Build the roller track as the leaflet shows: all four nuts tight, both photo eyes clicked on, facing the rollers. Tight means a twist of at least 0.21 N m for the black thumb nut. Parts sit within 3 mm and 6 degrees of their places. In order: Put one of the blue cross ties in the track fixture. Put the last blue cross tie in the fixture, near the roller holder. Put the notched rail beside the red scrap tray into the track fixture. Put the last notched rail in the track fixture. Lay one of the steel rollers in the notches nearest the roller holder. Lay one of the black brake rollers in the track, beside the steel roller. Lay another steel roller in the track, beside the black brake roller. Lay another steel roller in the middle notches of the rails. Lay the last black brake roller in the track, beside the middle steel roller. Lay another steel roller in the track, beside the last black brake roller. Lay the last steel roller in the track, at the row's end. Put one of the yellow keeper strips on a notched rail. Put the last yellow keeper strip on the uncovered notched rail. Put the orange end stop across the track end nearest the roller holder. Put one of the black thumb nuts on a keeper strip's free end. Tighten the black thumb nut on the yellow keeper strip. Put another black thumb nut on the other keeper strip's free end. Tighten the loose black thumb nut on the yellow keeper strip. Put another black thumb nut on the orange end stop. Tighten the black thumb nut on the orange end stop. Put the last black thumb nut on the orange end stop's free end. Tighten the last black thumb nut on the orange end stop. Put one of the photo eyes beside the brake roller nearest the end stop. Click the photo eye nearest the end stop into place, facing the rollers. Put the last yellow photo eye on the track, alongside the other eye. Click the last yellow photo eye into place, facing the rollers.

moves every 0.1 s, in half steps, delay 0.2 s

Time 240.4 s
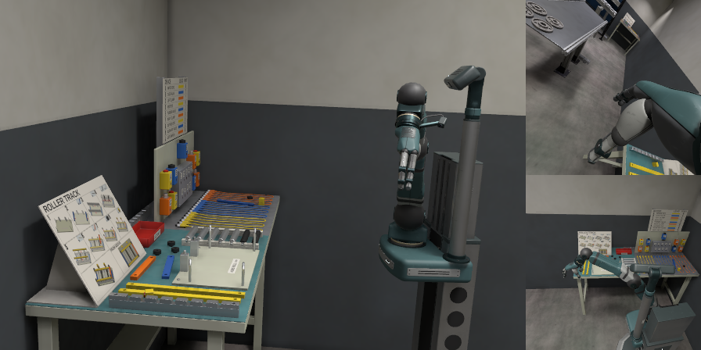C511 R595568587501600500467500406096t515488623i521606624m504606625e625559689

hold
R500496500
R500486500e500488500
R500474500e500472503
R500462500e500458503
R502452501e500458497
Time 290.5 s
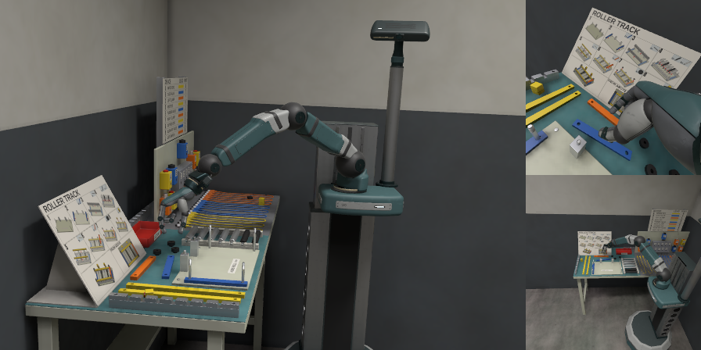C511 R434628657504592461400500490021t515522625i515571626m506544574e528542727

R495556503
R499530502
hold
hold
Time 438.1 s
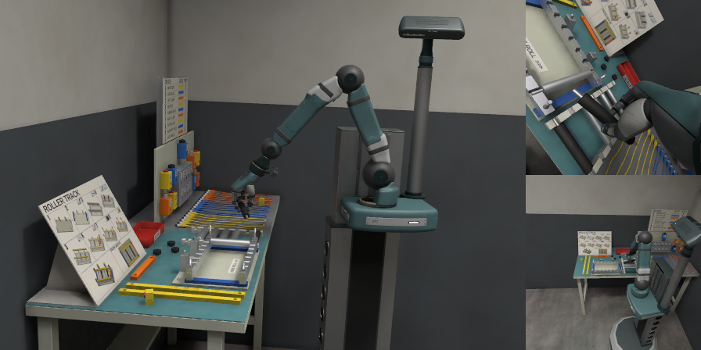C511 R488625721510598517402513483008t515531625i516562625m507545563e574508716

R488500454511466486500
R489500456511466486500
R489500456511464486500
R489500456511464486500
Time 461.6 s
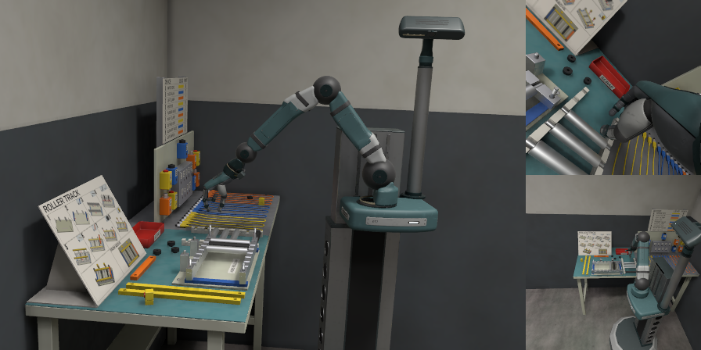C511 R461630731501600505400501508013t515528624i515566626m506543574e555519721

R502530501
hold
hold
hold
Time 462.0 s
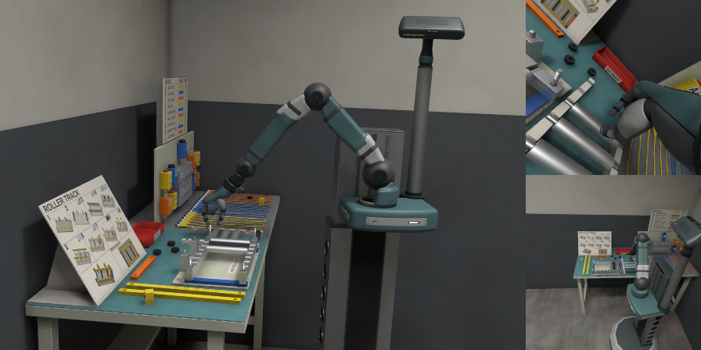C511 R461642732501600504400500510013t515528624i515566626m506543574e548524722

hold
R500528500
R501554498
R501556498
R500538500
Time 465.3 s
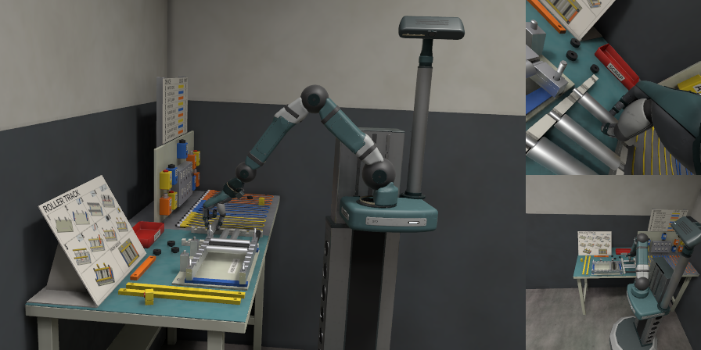C511 R461643732500600504400500509008t515531624i515563626m506545563e548525722

R503444467506484492500
R508470455507476488500
R508486445510470485500
R509496441511468483500
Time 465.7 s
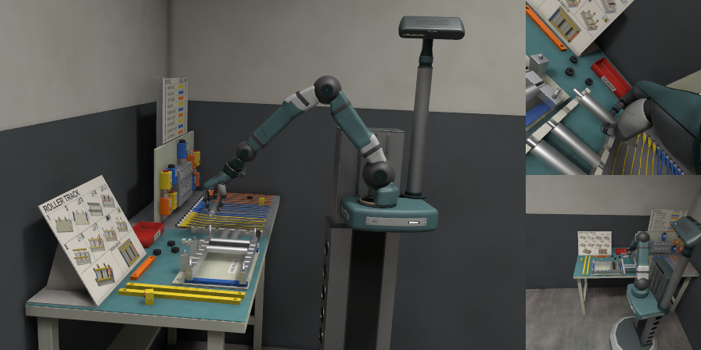C511 R462627729503600507400503503008t515531624i515563626m506545563e557517720

R510500439512466484500
R512500438511466486500
R512500438511466486500
R510500436510466485500
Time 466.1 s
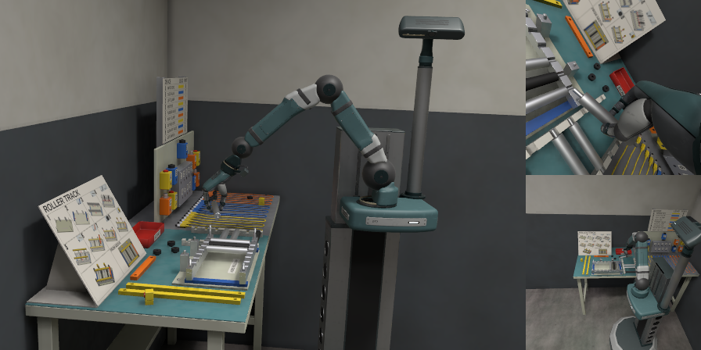C511 R464625718511598516403514481008t515531624i515563626m506545563e557517716

R510500436510466485500
R513500436511464486500
R513500436510464488500
R513500436510464488500
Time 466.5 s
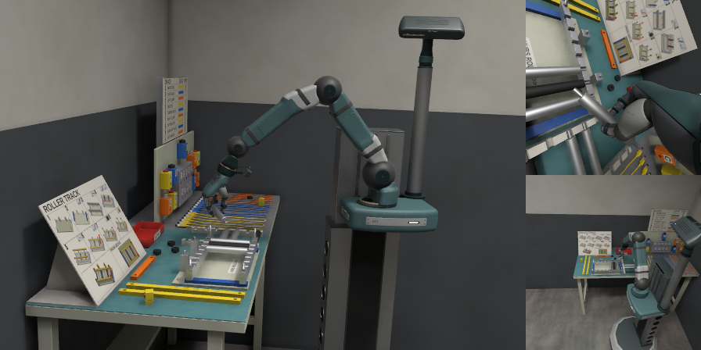C511 R466625706515595527412526460008t515531624i515563626m506545563e555518711

R513500436508464486500
R513500436508464486500
R514500437508464486500
R513500439508462486500
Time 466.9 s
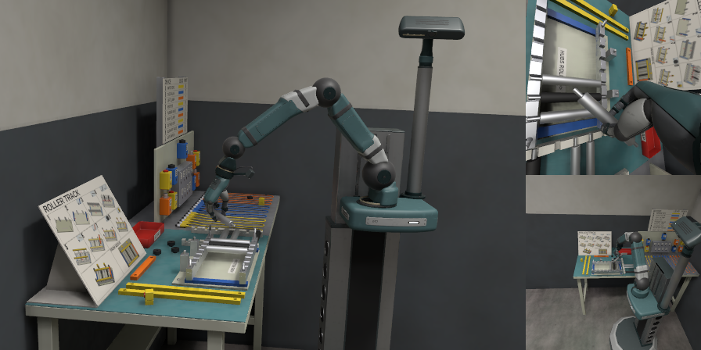C511 R469625694516591538428537441008t515531624i515563626m506545563e554520706

R513500439508464486500
R516500438508464486500
R516500438507464488500
R515500440507462488500
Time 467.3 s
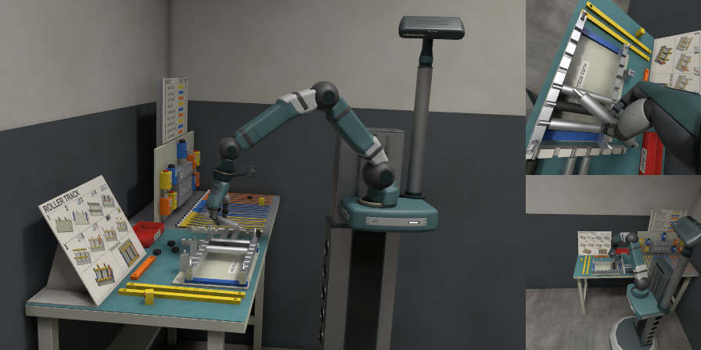C511 R471625682513587548449547428008t515531624i515563626m506545563e551523700

R513502442507462488500
R513504442507464488500
R513516452506470489500
R510530462505478491500
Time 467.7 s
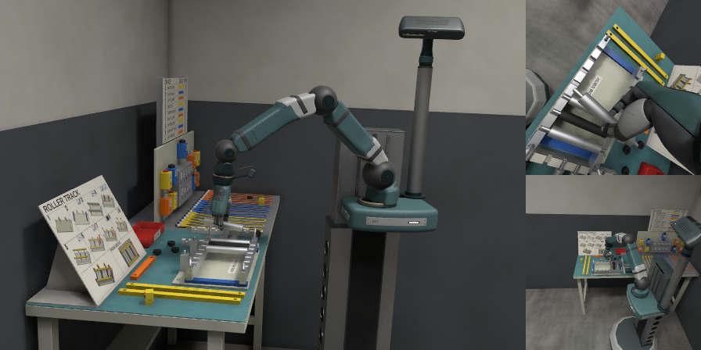C511 R474625671506583555474555420008t515531624i515563626m506545563e549526693

R505550478502486494500
R502564488
R502560497500498500500
R503542500
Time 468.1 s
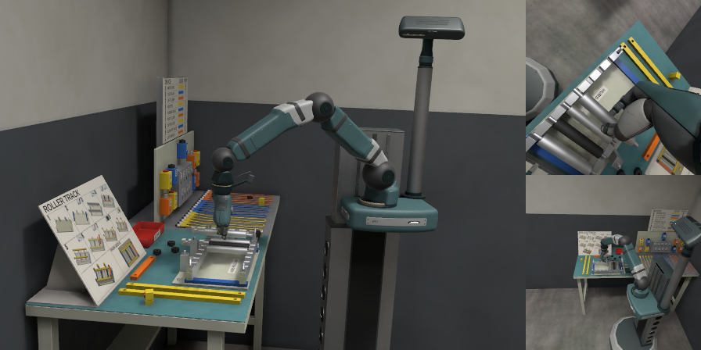C511 R476631663502581559492559419008t515531624i515563626m506545563e546532688

R502520501
hold
R500500500
hold
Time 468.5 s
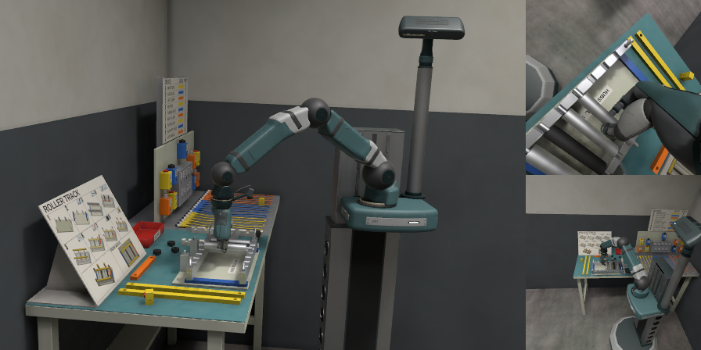C511 R476641662501581559492559419008t515531624i515563626m506545563e543535686

hold
R500504500
R499510502500498500500
R499514502
R500514500
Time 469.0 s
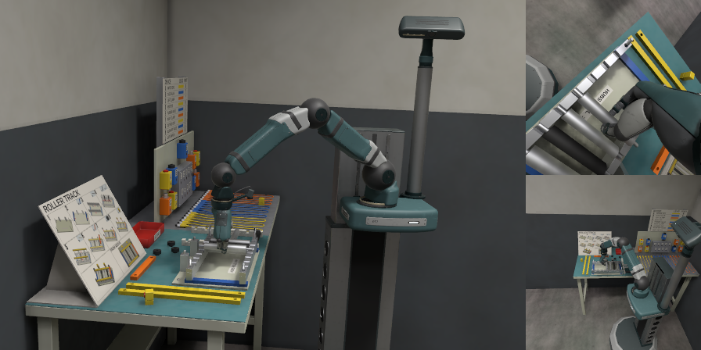C511 R476642662501581559492559419008t515531624i515563626m506545563e543536686

R500512500
R500512500
R500512500
R500512500
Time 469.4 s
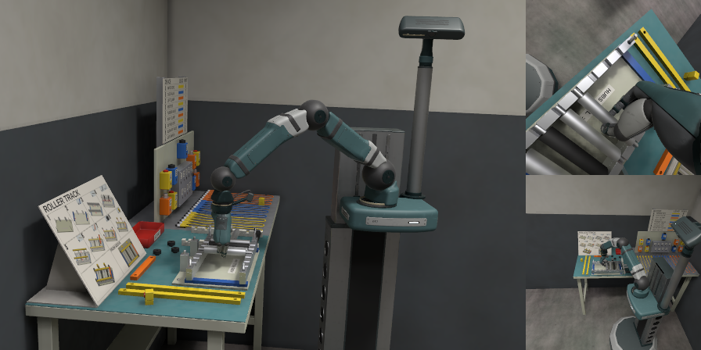C511 R476644662501581559493559419008t515531624i515563626m506545563e542537686

R500508500
hold
hold
hold
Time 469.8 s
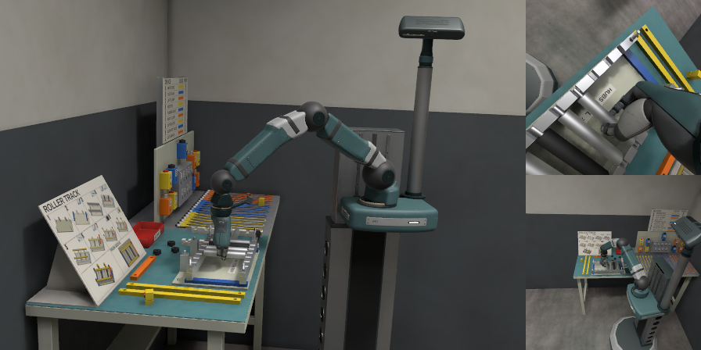C511 R476647662501581559493559419009t515530624i515563626m506545563e541538685

hold
Rt500508498i501491498
Rt500499500i500499500
Rt500498500i500502500
Rt500497500i500503500
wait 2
Rm500499503
Ri500500499m500500504
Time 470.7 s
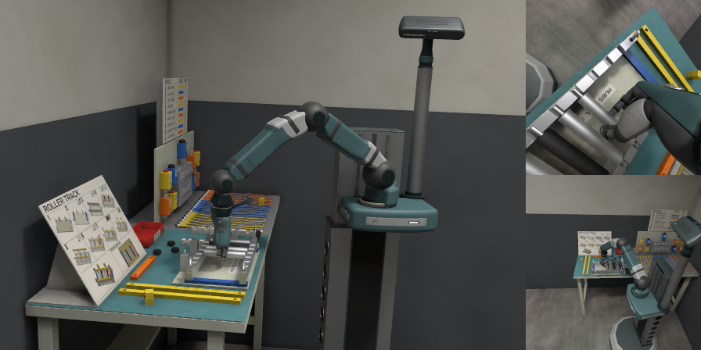C511 R476647662501581559493559419014t515527624i515566626m506545563e541538685

Rm500500504
Rm500500507
R501498498
R501494496m500500505
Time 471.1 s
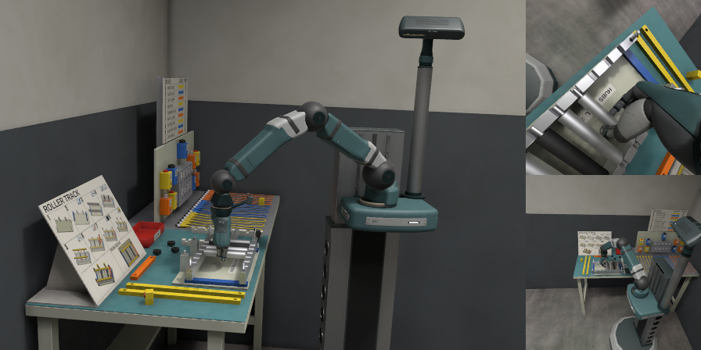C511 R476647662501581559493559419014t515527624i515566625m507544567e541538685

R501482493500498500500
R499468494m500500502
R500464497
R501468498
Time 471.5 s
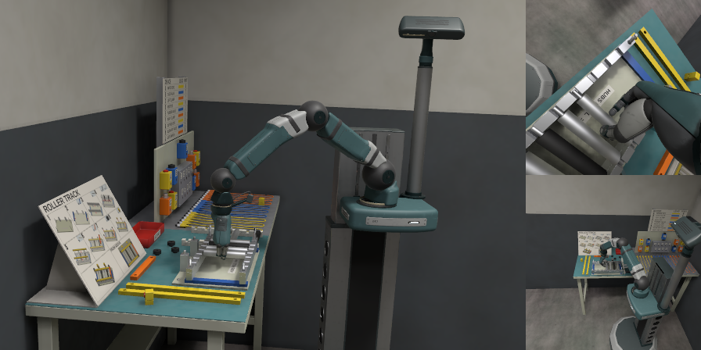C511 R476644661500581559494559419013t515527624i515567625m507544573e542538685

R501480498
R500492500
hold
hold
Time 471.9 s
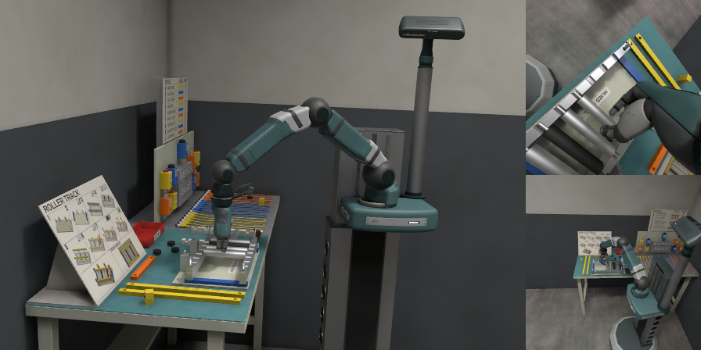C511 R476639661500581559494559419013t515527624i515567625m507544574e544535686

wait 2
R500478500
R500456500
R502436507499504502500
R506436518498510503500
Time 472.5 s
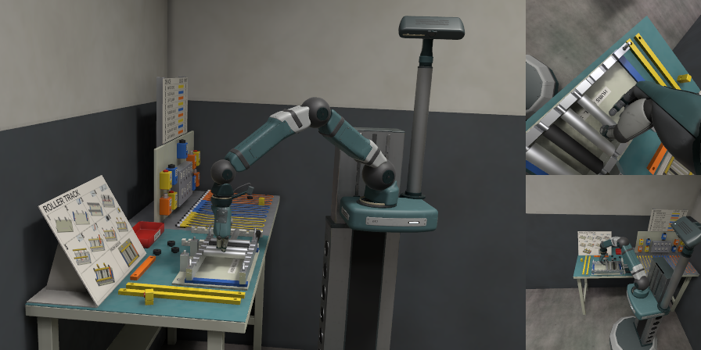C511 R476638661500581559494559419013t515527624i515567625m507544574e544534686

R512454533497520507500
R515480545494528511500
R517494552493532512500
R517498555493534512500
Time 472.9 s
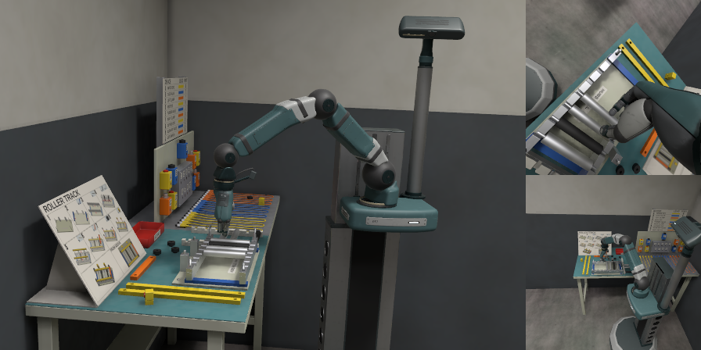C511 R477626665502582557486557419013t515527624i515567625m507544574e549527690

R520498555493534512500
R519500556491534511500
R519500556491534511500
R519498556491534511500
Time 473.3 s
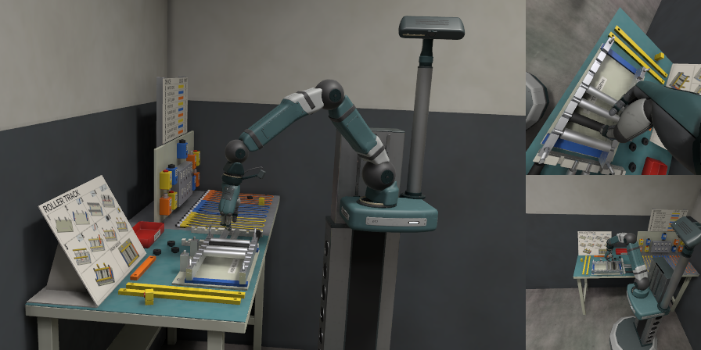C511 R481625675508585552463551422013t515527624i515567625m507544574e556520697

R519498556491534511500
R519498556491534511500
R518498558490534512500
R518498558490534512500
